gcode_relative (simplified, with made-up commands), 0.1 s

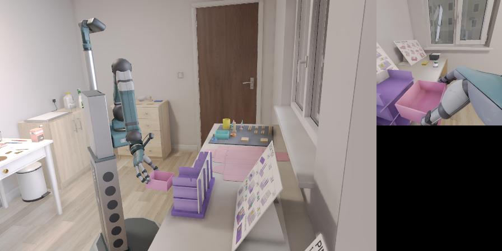R 23 -544 146, 42 -56 -71, -75 -66 8, 87, tips 16 -4 125, 21 99 126, 4 97 126. Base. Camera -328 -1553 669, 46 85 -28, 87 -49 -5

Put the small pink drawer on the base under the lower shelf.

G91 G1 X1.0 Y-1.2 Z-21.3 A0.0 B0.0 C0.0 S71.5
